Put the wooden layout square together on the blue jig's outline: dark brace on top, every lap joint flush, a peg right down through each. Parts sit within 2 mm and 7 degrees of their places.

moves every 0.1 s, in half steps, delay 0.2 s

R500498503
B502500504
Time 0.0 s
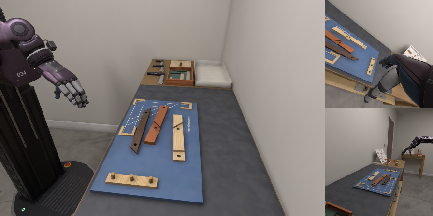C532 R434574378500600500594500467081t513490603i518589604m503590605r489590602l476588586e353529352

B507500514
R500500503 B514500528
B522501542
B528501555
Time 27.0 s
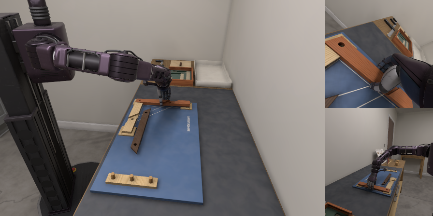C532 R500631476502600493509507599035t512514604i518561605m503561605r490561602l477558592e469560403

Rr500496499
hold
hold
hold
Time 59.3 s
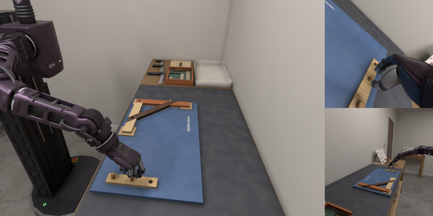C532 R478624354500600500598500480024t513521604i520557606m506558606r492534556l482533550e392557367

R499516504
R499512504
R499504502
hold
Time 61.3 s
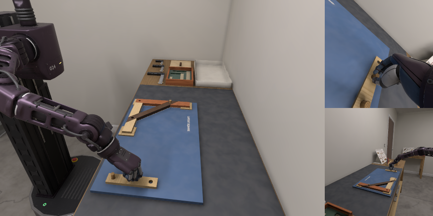C532 R477628354499600500598501480006t512529604i520546605m506547605r492534551l483533547e393560367

R496452539500486500500
R495458577498472499500
R494468613500458497500e484482494
R491476631501450498500t501504499i500497499e494488498
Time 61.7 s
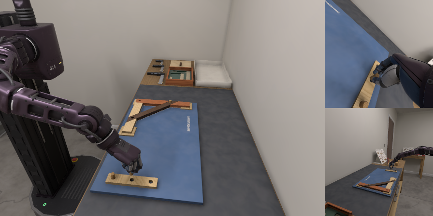C532 R477621359499600500599501486006t513529604i520547606m506547606r492534551l482534546e391557366

R492482643501446498500t501503499i500498499m499499499r499500501l500500501e507490504
R492488645501444498500e521492510
R492490645501444498500t500502499r500500502l500500502e528496513
R491492644503446500500t500504499m500499500e537502518
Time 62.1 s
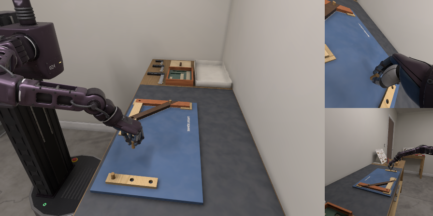C532 R476617385501600500598499520006t513528604i520547606m505547605r492534551l482534546e390555366

R489494646503446500500t500506499i499497499m500498500e543500523
R491494644501446498500r500500499l500500499e551500530
R491496644501444498500m500498499r500500498e557502538
R492498643503444500500t501504499
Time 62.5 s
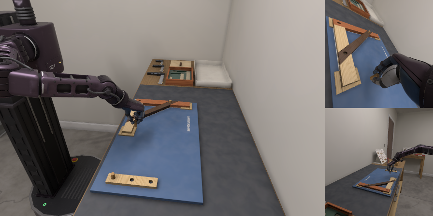C532 R475615413502600501583498555005t512529604i520547606m505547606r492534553l482534548e397554369

R492500643503446500500t501503499
R493500641503446500500i499498499m500499499r500500501
R492504643501446498500t501502499l500500501e571518571
R490508641503446500500r500500502e568520581
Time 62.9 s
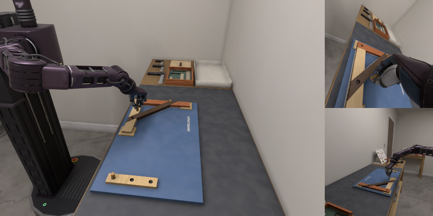C532 R473615442501600502556497583006t512529605i520547606m505547606r492534551l482534547e410555379

R490514636503450500500t501505499i500497499
R490522623503454500500t501506499r499500500
R494528581501470498500r500500499l501500499
R498534540501484498500t500506498i499496499m500498499r500500498
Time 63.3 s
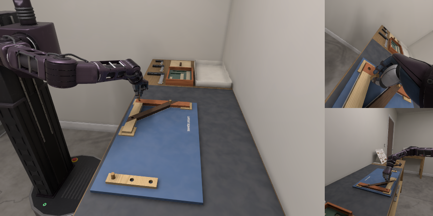C532 R472617470500600504522496598006t513529604i520547605m505547605r492534553l482534548e424560395

R498526512t500505498
R497510503t500504499l500500499
Rm500498500
Rt501505499i499497499
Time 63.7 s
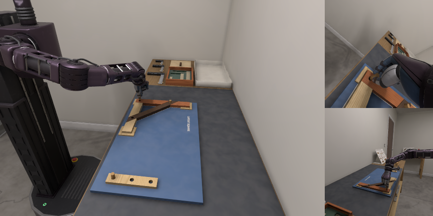C532 R472623478500600505511495599005t512529604i520546606m505547605r492534551l482534546e429566404

hold
Rt501504499i499498499m500499499
Rt501503499r500500501l500500501
Rt501502499
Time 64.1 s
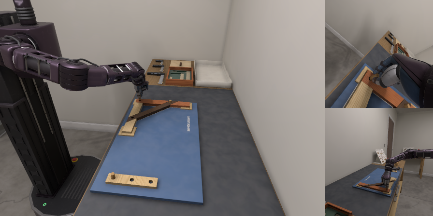C532 R472623478500600505511495599006t512529605i520547606m505547606r492534551l482534546e429566404

Rr500500502l500500502
Rt501505499i500497499r500500501
Rt501506499l501500500
Rr500500499
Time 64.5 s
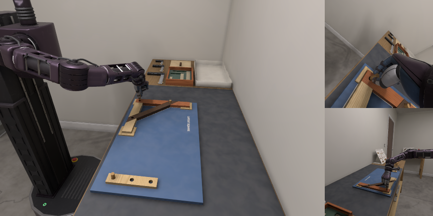C532 R472623478500600505511495599006t513528604i520547605m505547605r492534552l482533547e429566404

Ri499497499m500498500l500500499
R497500503
R497502503
R497506503t500503499
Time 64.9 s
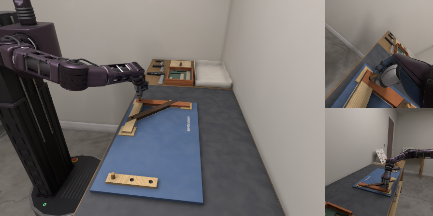C532 R472623478500600505511495599005t513529605i520547606m505547606r492534552l482534547e429566404

R497506503m500499499
R497508503t500502499i499498499
R497510503r500500501l501500501
hold
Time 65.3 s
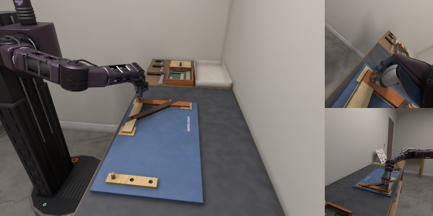C532 R472624478500600505511495599006t512529605i520547605m505547606r492534552l482533547e429567404

Rt501506498i500497499m500498499
Rr500500499l500500499
Rt501505499
Rr500501499
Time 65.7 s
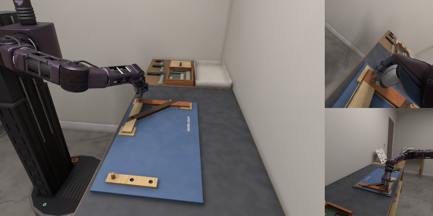C532 R471625478500600505511495599005t513529604i520547605m505547605r492534553l482533548e429568405

hold
hold
R499506502
R499512502
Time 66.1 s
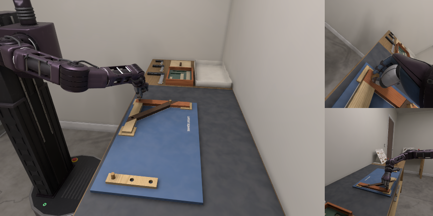C532 R471625478500600505511495599005t513529604i521547605m505547605r492535552l482533547e429568405

R497516503
R497514503e502504504
Re500496500
R499502502
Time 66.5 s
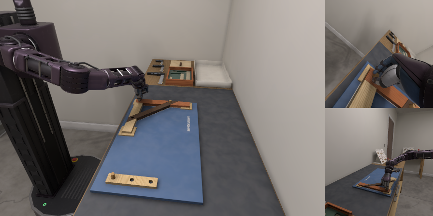C532 R471628478500600505511495599005t513529604i521547605m505547605r492535552l482533547e429569405

Rt500505498i499496499r500500499l500500499
hold
hold
Rt500503500i499498500m500499500
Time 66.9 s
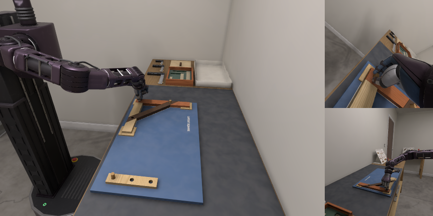C532 R471628478500600505511495599005t513529604i521546605m505547605r492535551l482533546e429568405

Rt500500501i500501500m500500501r500500501l500500501
Rt500498500i500502500m500502500
Rt500495500i500504500m500504500
Rt500489500i501512500m500511499r500500501l500500501
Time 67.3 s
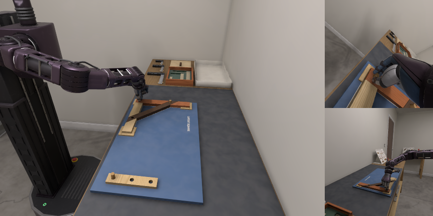C532 R471628478500600505511495599007t513529604i521548606m505548606r492535551l482533546e429568405

Rt500487500i500511499m500511499r500500502l500500501
Rt500487500i499507499m500507499r500499502l500500501
Rt500489500m500502500r500499502l500500501
Rt500492500r500499502l501499502
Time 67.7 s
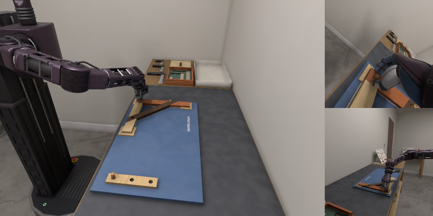C532 R471628478500600505511495599025t513521604i521558605m505558605r492535553l482533547e429568405

Rt500493501
Rl500500501
Rt500493502l500500501
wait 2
R498474499t500487501i500504500m500504500
R498446493500502500500
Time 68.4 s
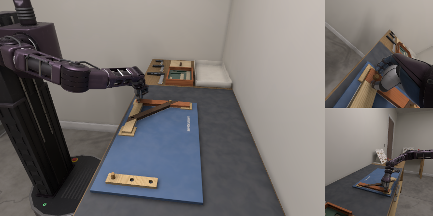C532 R471628479500600505511495599027t513519604i520559605m505559605r492533555l482533550e429568405

R497440466500510500500t500497500i500503500
R493456431500520500500t500505500
R491470396498530499500t500507500e450466413
R490480376497536500500t500507500i500496500m500495500e437470410
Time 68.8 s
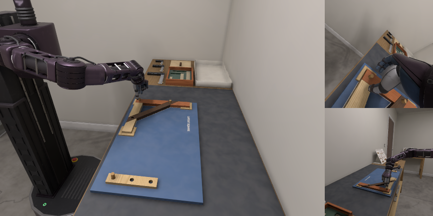C532 R471620474500600505516495599041t513510605i520563605m505563605r492533555l482533550e428564402

R489486368499538502500t500506499e429476411
R488490369499538502500t500506500i500496500e424482420
R489496368499538502500t500504499i500499500e420488430
R490496366497538500500t500505499i500499500m500498499r499501498l500500498
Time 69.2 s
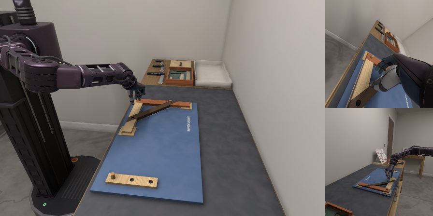C532 R469616448502600504540496592029t513518604i520559605m505559605r492533555l482533550e416558384

R489498368497538503500t500501500m500499500r499500500l500501500
R491498369497538503500t500503500i500498500m500498500r500500499l500500499
R491500369497540500500t499500500i500499500m500500501r500500501l500500501
R491502369497538500500t500499500m500501500r500500501
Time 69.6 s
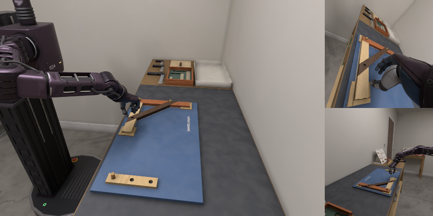C532 R467615417501600503566497575023t513522604i520558605m505557605r491534554l482533549e396557368

R490504366499538502500e441500474
R491506369497538503500m500501500e453500481
R491508369496540502500e458500485
R491510369499540502500e465504489
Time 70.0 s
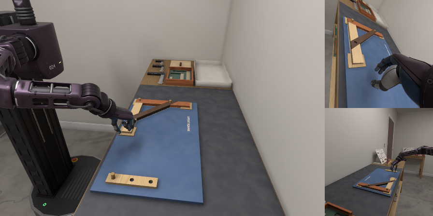C532 R465616393501600502582498558023t513521604i520557605m505557605r492534555l482533550e386557364

R489514370499538502500
R490518379499534502500
R492524410497526500500
R497530445497518500500
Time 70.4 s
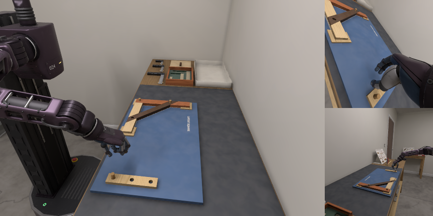C532 R463619363500600501595500531024t513521604i520557605m505558605r491534555l482533550e378559362

R498522477
hold
hold
R500498503
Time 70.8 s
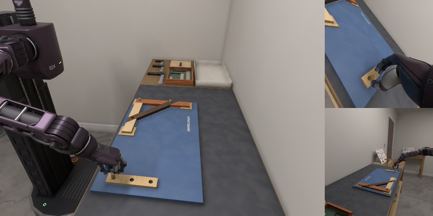C532 R462623355500600500597500523024t513521604i520557605m505558605r491534555l482533550e379560362

R500498503
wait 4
R499516504
R498530506t500504500i500496500m500495500
R498526506
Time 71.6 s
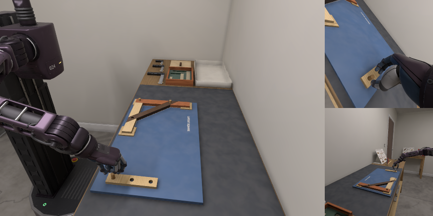C532 R463624356500600500597500523024t513521604i520557605m505558605r491534555l482533550e379561362

Ri500496500m500495500
Rt500503500i500496500m500495500
Rt500503500i500496500m500495500
Ri500496500m500496500
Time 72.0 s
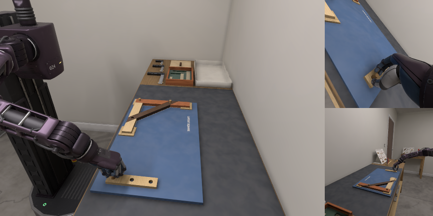C532 R462628356500600500597500523016t513525604i520553605m505553605r491534555l482533550e379562362

Rt499503500i500497500
Rt499503500i500498500
Rt500502500i500500501
Rt501503499i500498499m500497499r500500499l500500499
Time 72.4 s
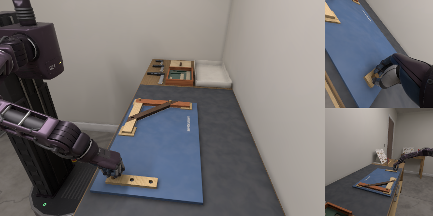C532 R462628356500600500597500523009t513527604i520549605m505548605r491534555l482533550e379562362

Rt501503499r500500498l501500498
Rt500505499i499496499m500495499r500500497
Rm500497499l501500498
Rr500500498l500500498
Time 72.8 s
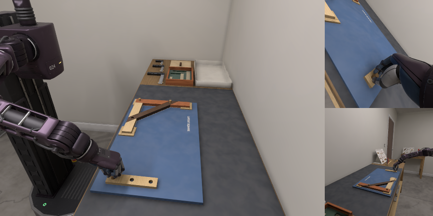C532 R462628356500600500597500523007t513529604i520548605m505547605r492534554l482533549e379562362

Rt500504499i500498499r500501498
Rl500501499
R500488503
R500470503
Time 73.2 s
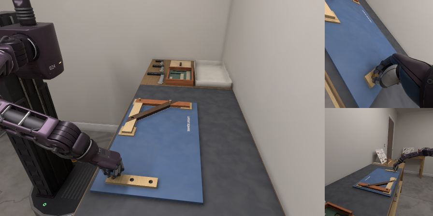C532 R462628356500600500597500523006t513529604i520548605m505546605r492534551l482533547e379562362

R499456523500496500500
R501452558500486500500
R505456596501476498500e497480497
R506466623501470498500e507484501
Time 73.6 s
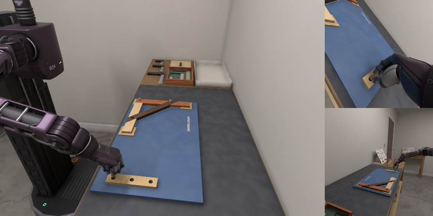C532 R463622359500600500597500525006t513529604i520548605m505546605r492534551l482534546e378560362

R506478639501468498500e517490504
R507486647501466498500t501505498e531494510
R508490646501464498500e542492515
R508492646503464497500l500500499e553492518
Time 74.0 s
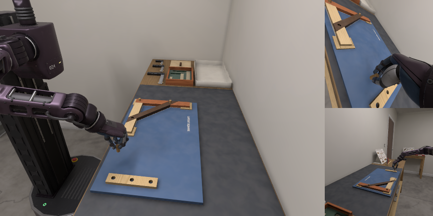C532 R464616380501600500591499542006t513529604i520548605m505546605r492534551l482534546e379557362

R508496646504464498500e559494523
R505502646504464498500
R505508643503466500500
R506516636501468498500
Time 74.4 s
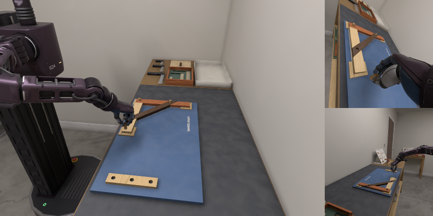C532 R466615409502600502577497563006t513529604i520548605m505546605r492534551l482534546e390555366

R505528606501474498500
R502538562503486497500e538516527
R499534526501494498500
hold
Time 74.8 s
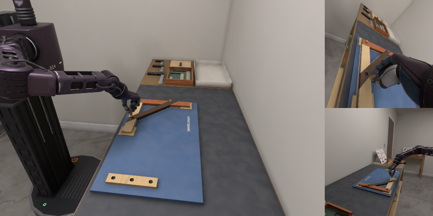C532 R467618435502600503561496579006t513529604i520548605m505546605r492534551l482534545e404557374

hold
hold
hold
hold
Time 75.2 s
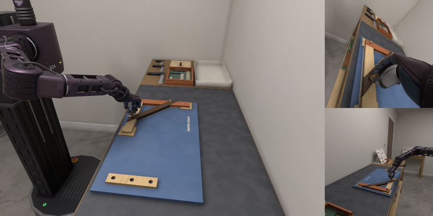C532 R467623438503600504559496580006t513529604i520548605m505546605r492534551l482534545e407559376

R499500502
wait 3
R497500503
R497502503
R499506502
R499506502
R499508502
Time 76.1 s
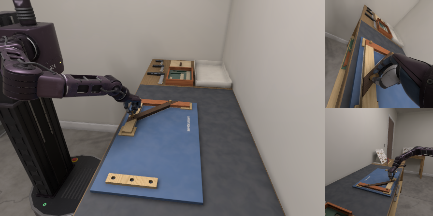C532 R467623438503600504559495580006t513529604i520548605m505546605r492534551l482534545e407559376

R497510503
hold
hold
hold
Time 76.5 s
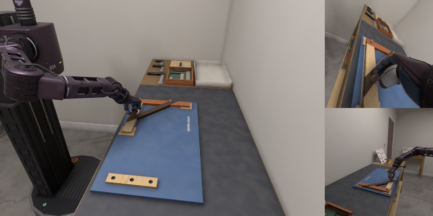C532 R467625438503600504559495580006t513529604i520548605m505546605r492534551l482534545e407560376

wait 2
R499506502t499504499m500497499r500500499
R499512502
R499514502
R500512503
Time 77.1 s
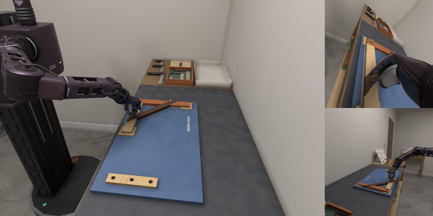C532 R467626438503600504559495580006t513529604i520548605m506546605r492534550l482534545e407561376

R499508502
hold
hold
hold
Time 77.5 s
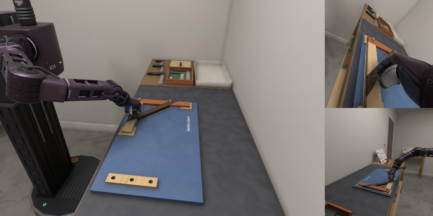C532 R467628438503600504559495580006t512529604i520548605m506546605r492534550l482534545e407562376

hold
hold
R499502502
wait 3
Rt501502500i500499500m500499500
Rt501500500i500499500m500499500
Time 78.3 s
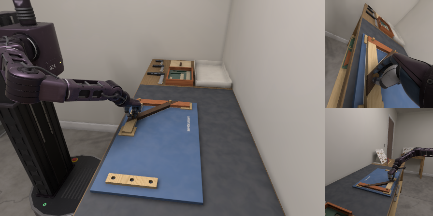C532 R467628438503600504559495580005t512529604i520548605m506546605r492534550l482534545e407562376

Rt500498500i500502500m500502500
Rt500495500i500504500m500504500
Rt500490500i500510499m500514499r500500501l500500501
Rt500488501i499510500r500500503l500500502
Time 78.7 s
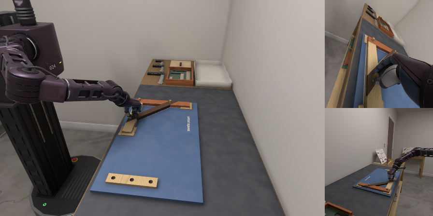C532 R467628438503600504559495580007t512528604i521550605m506547605r492534550l482534545e407562376

Rt500488501i499506500m500508500
Rt500490500r500500503l500500502
Rt500491500
Rr500500502l500500501
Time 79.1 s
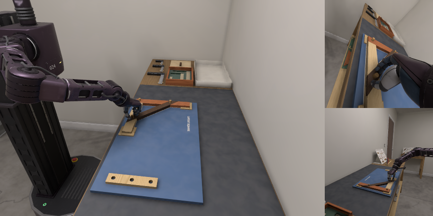C532 R467628438503600503559496580029t512518604i520559605m506559605r492534553l482534547e407562376

Rl500500501
Rt500497501
Rt500498501
Rt500499501l501499501
R499496502t500495500i500504500m500503500
R499474502
R500444500t501497500
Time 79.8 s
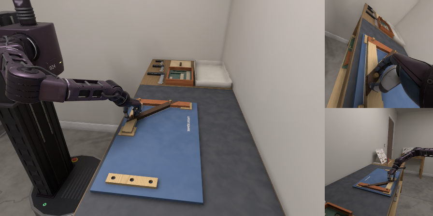C532 R467628438503600503559496580032t512514604i520559605m506559605r492534555l482533549e407562376

R501424490t500504500
R502418476t500506500
R507416446499500502500e470468480
R512420421497500503500t500495500i500507500m500508500e466466479
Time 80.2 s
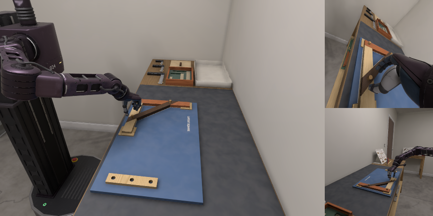C532 R467619437503600503559496580039t513511604i520563605m506562605r492534555l482533550e405558375

R513430404496500505500t500493500i500508500
R513444401495500503500
R510460420495500503500
R508476444
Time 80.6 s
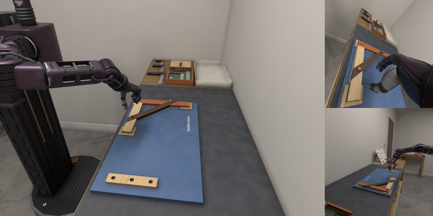C532 R470602419501600502560498580047t513510604i520569605m506569605r492534555l482533550e398552370

R505488470
hold
hold
hold
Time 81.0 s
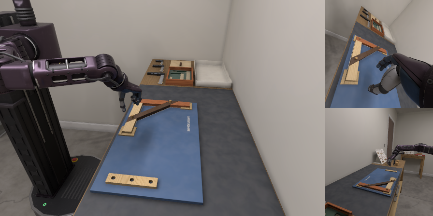C532 R471597409500600500559500580050t513508604i520571605m506570605r492534555l482533550e396551369

hold
hold
hold
hold
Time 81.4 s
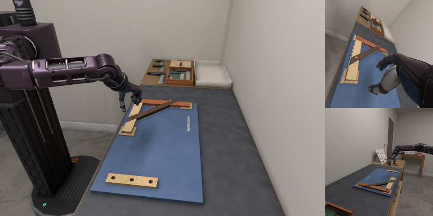C532 R471597409500600500560500580050t513508604i520571605m506570605r492534555l482533550e397551369

hold
hold
hold
hold
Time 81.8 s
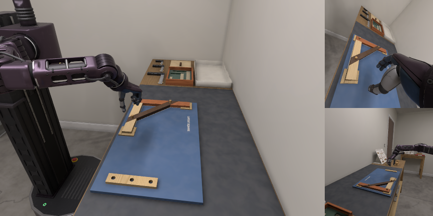C532 R471597409500600500560500580050t513508604i520571605m506570605r492534555l482533550e397551369

done
